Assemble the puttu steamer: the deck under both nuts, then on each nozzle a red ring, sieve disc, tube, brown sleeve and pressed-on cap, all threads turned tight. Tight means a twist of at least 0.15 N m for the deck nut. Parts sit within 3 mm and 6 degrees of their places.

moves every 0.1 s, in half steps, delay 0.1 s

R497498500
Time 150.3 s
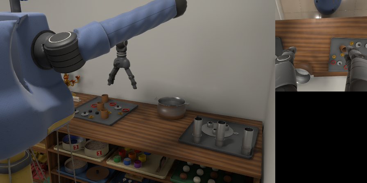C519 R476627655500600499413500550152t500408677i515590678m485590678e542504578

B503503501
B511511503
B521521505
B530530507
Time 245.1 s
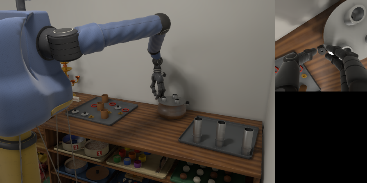C519 R537672729501600500577500436027t500475677i515524678m485524678e529528633

R496496498500396500500
R496496498499412498500e473474527
R496496498499452498500
R497496500500486500500
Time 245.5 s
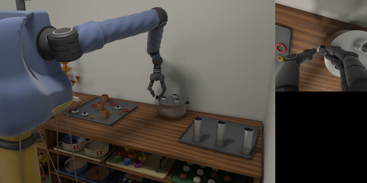C519 R537672729500600500598499481027t500475677i515524678m485524678e525522637

R499496498
hold
hold
hold
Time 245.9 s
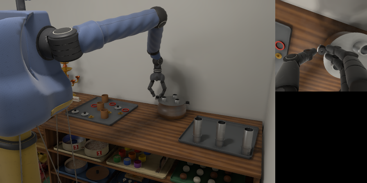C519 R537672729500600500598500481027t500475677i515524678m485524678e525522636

R497502500t500505500i500495500m500494500
R499506498e504528502
R498506497t500505500i500495500
R499500496t500505500i500495500m500494500
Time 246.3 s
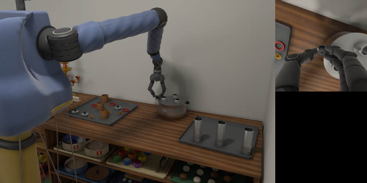C519 R537673729500600500598500481018t500479677i515520678m485519678e526524636

Rt500501500i500495500m500494500
R499496498500508500500i500498500m500499500
R497498500500544500500t500507497i500496498m500496498
R497498500500580500500t500513495i500493497m500492496
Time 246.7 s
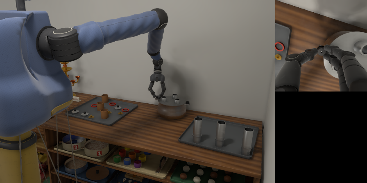C519 R537673729500600500595500468017t500479677i515518679m485518679e527525635

R499498498500600500500t500517493i500490496m500488495
R500496500501604502500i500490496
R499496498501604502500
R500496497500604500500
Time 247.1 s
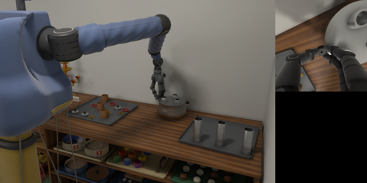C519 R537673729500600500548501412014t500481676i515517678m485517678e532534631

R500496497500604500500m500489496
R500496497500604500500e506540495
R500496497500606500500
R500496497500606500500
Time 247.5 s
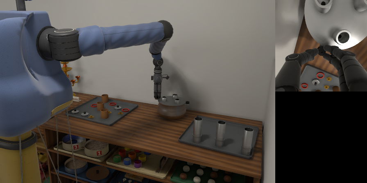C519 R538673729500600500473500404014t500481676i515517677m485517678e534542629

R500496497500604500500
R499496496500604500500e502534496
R499496496501604502500
R501496494500604500500
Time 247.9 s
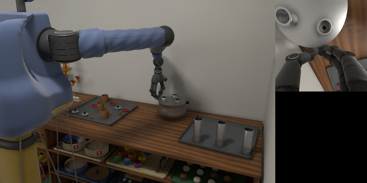C519 R538673729500600500413500450014t500481676i515517677m485517678e536549626

R499496496500602500500
R499496496500600500500e497528500
R498496494500600500500
R496496495500600500500
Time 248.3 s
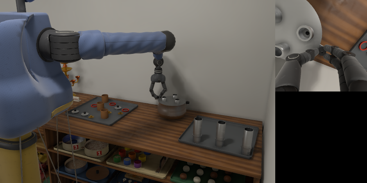C519 R538673728500600500403500523014t500482676i515518678m485518678e537554624

R496498495500600500500i500489496m500487495
R498496497500600500500
R496496498500600500500e494524505
R496496498500598500500
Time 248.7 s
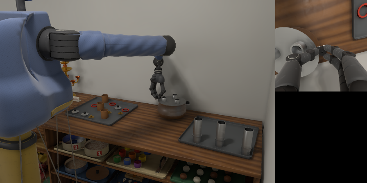C519 R538673728500600500444500583013t500482676i515518678m485518678e537560623

R496496498500598500500
R496496498502600499500
R497496500502600499500
R497496500500600500500e491518509
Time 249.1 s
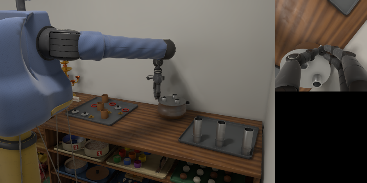C519 R538673728500600500513500599013t500482676i515518678m485518678e537566622

R497496500501600502500
R497496500500600500500
R498498497500586500500t500513495i500494498
R496498498500548500500i500499500
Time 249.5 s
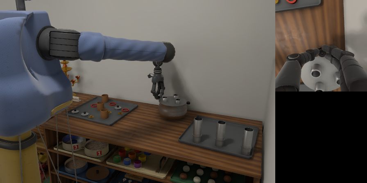C519 R537673728500600501576499564009t500484675i515508675m485523680e537569621

Rt500510496i500499499
R497496500500500500500
R497496500
hold
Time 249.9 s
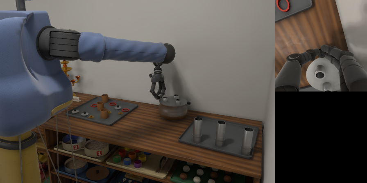C519 R538673728500600501577499564009t500484675i515508674m485523680e537570621

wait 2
Rt500508497m500484494
Rt500503499m500493498
Rt500499500m500501500
Rt500498500i500502500m500502500
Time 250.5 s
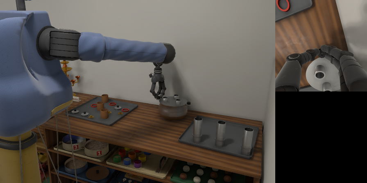C519 R538673728500600501577499564010t500483676i515508674m485524680e537570621

Rt500497500i500504500m500503500
Rt500496500i500505501m500504500
Rt500495500i500509502m500503499
Rt500495500i500510503m500501498
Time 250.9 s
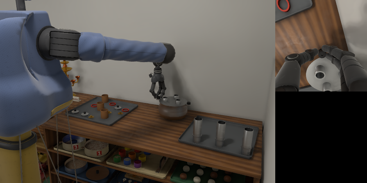C519 R537673728500600501577499564021t500478676i515514675m485528679e537570621

Ri500510503m500499499
Ri500507502m500497499
Rt500499501m500497500
Ri500503501
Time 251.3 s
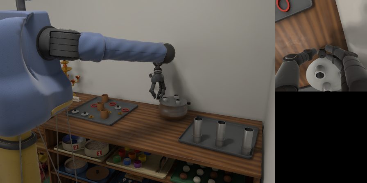C519 R537673728500600501577499564026t500475676i515522677m485526678e537570621

R496494498e498492507
Rm500498500e498490507
hold
R499496496m500497499
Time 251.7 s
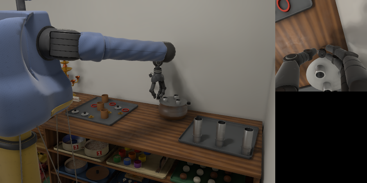C519 R537672728500600501577499564027t500475677i515524678m485526679e537568621

R502494493500496500500
R506494491500466500500
R509494491500428497500m500497499
R507494492500406497500m500499500
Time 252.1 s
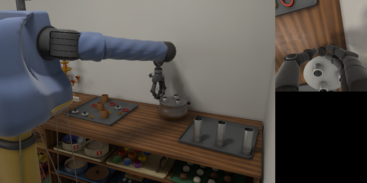C519 R539672727500600501558499581026t500475677i515524678m485523678e538566620

R502494496499402498500m500501500e498482507
R499494498499402498500
R499496498499402498500
R499496498499400498500e495478511
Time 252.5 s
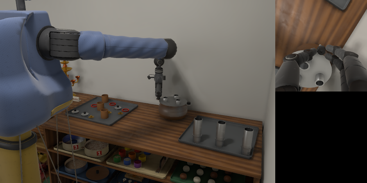C519 R540672726500600501480499598027t500475677i515524678m485524678e539562620

R500496500499400498500
R498494501500400497500
R498494501500402497500
R497496500499402498500e492476513
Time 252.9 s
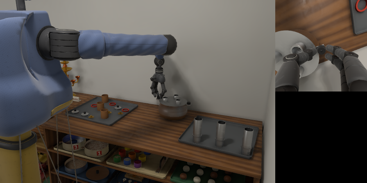C519 R540672727501600501425500566027t500475677i515524678m485524678e539557621

R500496500499400498500
R498496501499400498500
R498498501499398498500
R497496502500396500500e490474517
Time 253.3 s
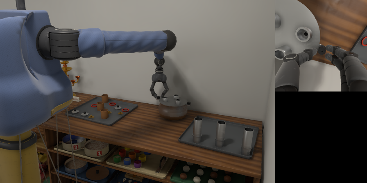C519 R540672727500600501401500488027t500475677i515524678m485524678e538551623

R496496501500396497500
R496494501500396497500
R496494501499396498500
R496496501499396498500
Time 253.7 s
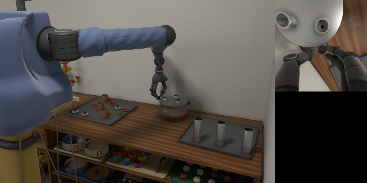C519 R540672727500600501430500429027t500475677i515524678m485524678e536544625

R496496501500396497500e489474515
R494496499500396497500
R494494499499396498500
R494496499499396498500e484470519
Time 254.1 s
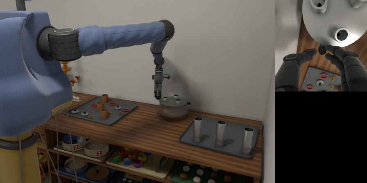C519 R540672728500600501499501400027t500475677i515524678m485524678e534537628

R494496499500396500500
R496496498499396498500
R496494498500398497500
R496496498500396497500e478468524
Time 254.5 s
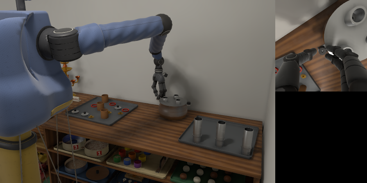C519 R539672727500600501576500435027t500475677i515524678m485524678e531529631

R496496498500396497500
R496496498499408498500
R498496497500448500500
hold
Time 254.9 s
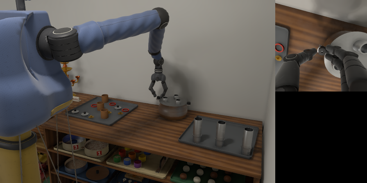C519 R539672727500600501598500482027t500475677i515524678m485524678e528522634

hold
hold
hold
R496502498t500502500i500499500m500499500
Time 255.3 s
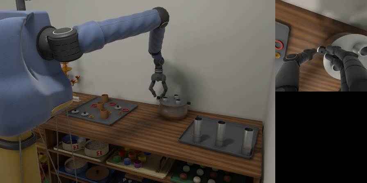C519 R539672727500600501598500481027t500475677i515524678m485524678e528522633

R496508498t500506500i500495500m500496500e502526503
R498506497e502524503
Rt500506500i500495500m500496500e501518504
Rt500501500i500495500m500496500
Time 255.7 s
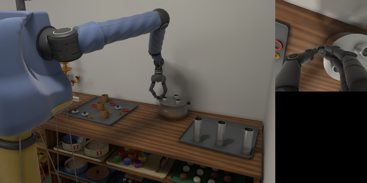C519 R539673727500600501598500481018t500480677i515520678m485521678e529524633

R496496498500508500500i500495500m500501500
R497496500500544500500t500504498i500498499m500498499
R497498500500580500500t500511496i500495498m500495498
R499498498501600502500t500515494i500492496m500490497
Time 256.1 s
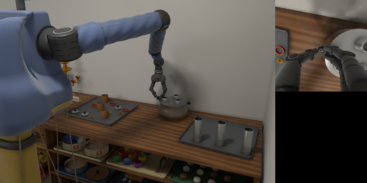C519 R539673727500600501588500453016t500481676i515518678m485521678e530528632

R500496497501606502500t500515494i500490496m500489497
R500496497500606503500
R498496497500604503500
R498496497501604502500e505540496
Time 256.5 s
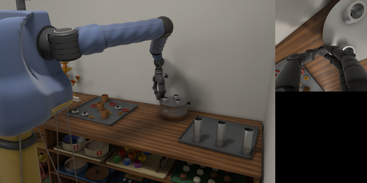C519 R540673727500600501530501404014t500482676i515517677m485519678e534537628

R498496497500604500500
R498496497501606502500
R499496498501606502500
R498496497501604502500
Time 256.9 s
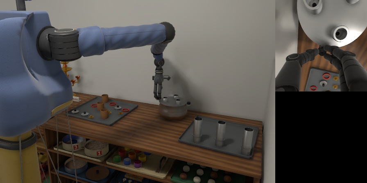C519 R540673727500600501454501411014t500482676i515517677m485519678e537544625

R498496497501604502500
R496496498501606502500e501534502
R496496498500606503500
R496498498501602502500
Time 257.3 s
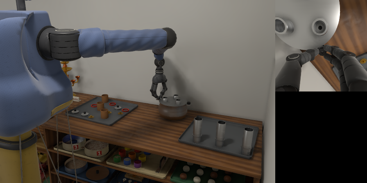C519 R540673726500600501402500478014t500482676i515517677m485519678e538550623

R494496499501600502500
R494496499501600502500
R496496501501600502500e497528502
R494498499501600502500
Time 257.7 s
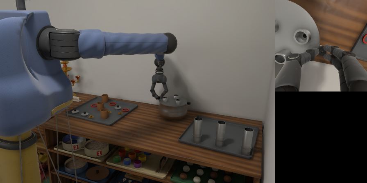C519 R540673726500600501413500549013t500482676i515517677m485519678e539557621

R494496499500600503500
R494496499500600503500
R494498499501600502500e495526504
R494498499501600502500
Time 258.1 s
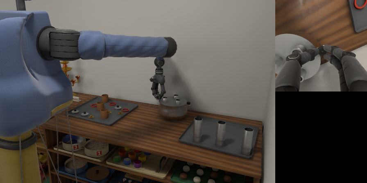C519 R540673726500600501461499592013t500482676i515517677m485519678e539562620

R496498498501600502500
R496498498501600502500
R497498500501600502500e495522504
R497496500500600500500
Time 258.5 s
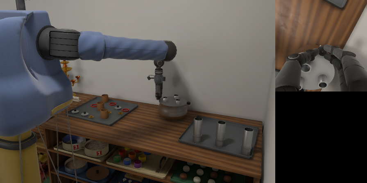C519 R539673726500600501533499594013t500483676i515517678m485519678e538567619

R497496500500600500500
R499498496500586500500
R502498493500548500500t500512496i500497499m500484494
R501498494500516500500t500509497i500498499
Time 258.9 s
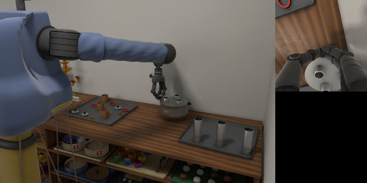C519 R539673727501600502579499562009t500486675i515509675m485525679e538570619

hold
R497496500500500500500
hold
hold
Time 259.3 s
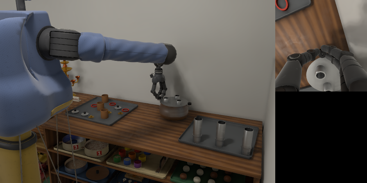C519 R539673727500600502579499562009t500485676i515508674m485525679e538570618

hold
hold
R496496501500534500500e497478512
R496496501500562500500e497458517
R496496498500548500500e498468514
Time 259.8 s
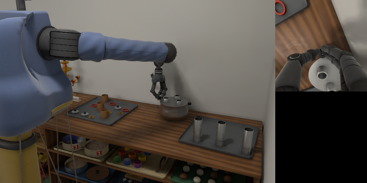C519 R539673727501600502590499543009t500486676i515508674m485525679e538565620

Rt500508497m500481493
hold
hold
R498496497t500506498m500484495e497494510
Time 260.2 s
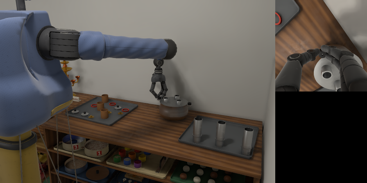C519 R539673727501600502593499536009t500485676i515508674m485525679e539564620

R498494497500494500500t500502499m500495499e498484507
R499492496499460498500t500499500i500501500m500501500e497472510
R501492494499426498500t500498500i500502500m500503500e497472510
R501492494499406498500t500498500i500504501m500504500e497476510
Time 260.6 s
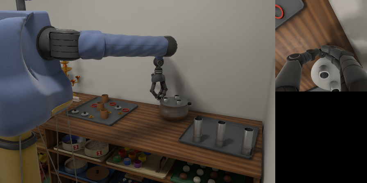C519 R539672726501600502580499560012t500482676i515509674m485526679e539558620

R501494494500400497500t500497499i500505500m500505500e499478508
R502494499500400497500t500493499i500510502m500501499
R502494499499400498500t500493499i500510503m500497499
R502494499499398498500t500494500i500509503m500495499e492478513
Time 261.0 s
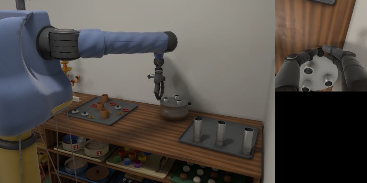C519 R540672726500600502510498600027t500474676i515519676m485528678e539553621

R500494500500398497500i500506502
R500494500500422497500
R497496500499462498500t500501501i500502501
hold
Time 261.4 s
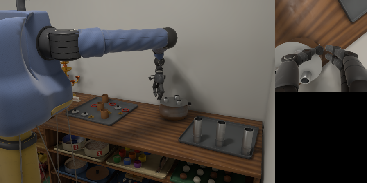C519 R540671726500600501465499594030t500472677i515523678m485525678e539548622

Rt500503500
R497496500502500499500
Rt500503499
hold
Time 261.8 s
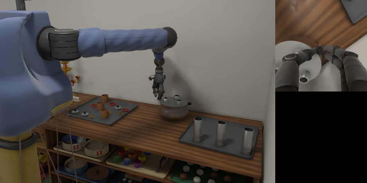C519 R540671726501600502465498594029t500473677i515524678m485525678e539548622

R497498500t500503500
Rt500504500
R498500497t500501500i500495500m500495500
R499506496
R502510493t500500499i500495500m500495500
R501506492500502500500i500495500m500495500e499502506
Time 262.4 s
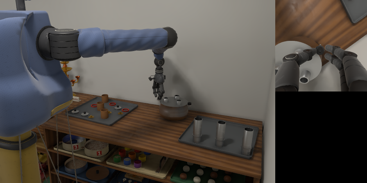C519 R541673725501600502465498594024t500474677i515519678m485520678e539549621

R501498492i500495500m500495500e500500503
Ri500495500m500495500
Ri500494500m500495500
Rt500506499i500494498m500495498
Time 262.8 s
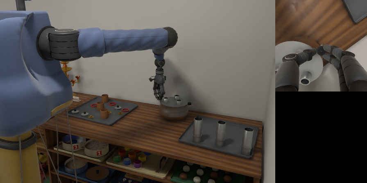C519 R541673725501600502466498594019t500474676i515516679m485517679e539548621

R498498497500516500500t500516494i500487494m500487494
R498498497500542500500t500526489i500480490m500480490
R498498497500546500500t500526488i500478489m500478490
R498496497500526500500t500526488i500478490m500478490
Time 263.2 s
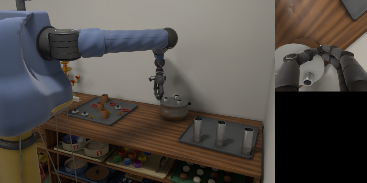C519 R541673725501600502487498599012t500479675i515513677m485514677e540551620

hold
Ri500478490
R498496497500500500500m500477490
R498496497500522500500
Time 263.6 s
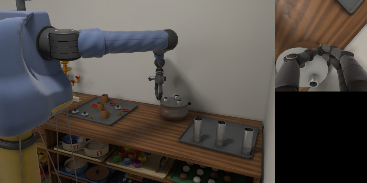C519 R541673725501600502492498600012t500479675i515513677m485515677e540551620

R498496497501562502500e498518501
R496496498500592503500
R495496496500602503500
R495496496501580502500
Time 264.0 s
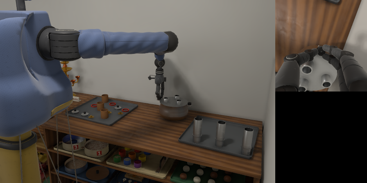C519 R541673724501600502546498589012t500479675i515513678m485514677e540555619

R496496498500540500500
hold
hold
R497496500501534502500e495486511
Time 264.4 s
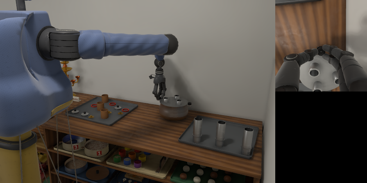C519 R540673724501600501561498580012t500479675i515513677m485514677e540557619

R496496501501568502500
R496496501501582502500e495512506
R496496501501578502500
R496496501501550502500
